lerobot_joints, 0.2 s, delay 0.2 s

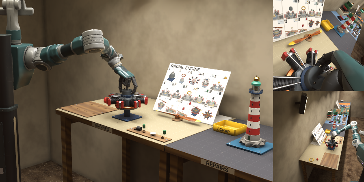R joints 47 119 -60 124 -113 86 -64, 260 -550 952, 0 2 -100, -17 -98 -2, 55, tips 15 10 125, 24 79 126, 6 79 126, -10 43 56, -22 42 51. Torso joints 638. Base. Camera -1795 -1160 1433, 94 26 -22, 26 -96 0
{"j1.pos": 47.3, "j2.pos": 118.9, "j3.pos": -60.4, "j4.pos": 124.4, "j5.pos": -113.0, "j6.pos": 85.9, "j7.pos": -64.2, "grip.pos": 57, "thumb_x.pos": 14.5, "thumb_y.pos": 9.8, "thumb_z.pos": 124.6, "index_x.pos": 24.3, "index_y.pos": 79.4, "index_z.pos": 125.6, "middle_x.pos": 5.7, "middle_y.pos": 79.5, "middle_z.pos": 125.6, "ring_x.pos": -9.9, "ring_y.pos": 43.5, "ring_z.pos": 55.6, "little_x.pos": -22.0, "little_y.pos": 42.0, "little_z.pos": 51.0, "t1.pos": 638.1, "forward.pos": 0.0, "left.pos": 0.0, "turn_left.pos": 0.0}

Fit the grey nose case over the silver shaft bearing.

{"j1.pos": 48.8, "j2.pos": 119.5, "j3.pos": -58.3, "j4.pos": 124.2, "j5.pos": -111.2, "j6.pos": 88.2, "j7.pos": -66.4, "grip.pos": 72, "thumb_x.pos": 14.5, "thumb_y.pos": 2.0, "thumb_z.pos": 124.6, "index_x.pos": 24.3, "index_y.pos": 89.5, "index_z.pos": 125.6, "middle_x.pos": 5.8, "middle_y.pos": 88.9, "middle_z.pos": 125.6, "ring_x.pos": -9.9, "ring_y.pos": 42.5, "ring_z.pos": 57.1, "little_x.pos": -22.0, "little_y.pos": 41.5, "little_z.pos": 53.0, "t1.pos": 636.9, "forward.pos": -0.1, "left.pos": -0.2, "turn_left.pos": 0.0}
